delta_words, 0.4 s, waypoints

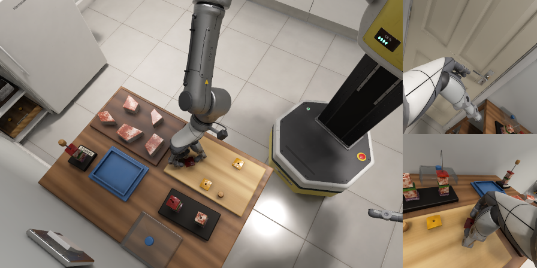R -77 816 268, 10 94 -33, -96 0 -27, 21, tips 15 24 122, 17 76 124, 7 47 80, -11 43 71. L 337 594 21, -93 37 -7, -8 -2 100, 104, tips 9 10 133, 25 -112 135, 7 -113 135, -11 -113 131. Camera 834, -4 91 41, 100 5 0

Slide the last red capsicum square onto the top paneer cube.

R down 2 tipaway 0 close 12t501507500i502491500m500500500r500501498 L near 1 tipaway 0
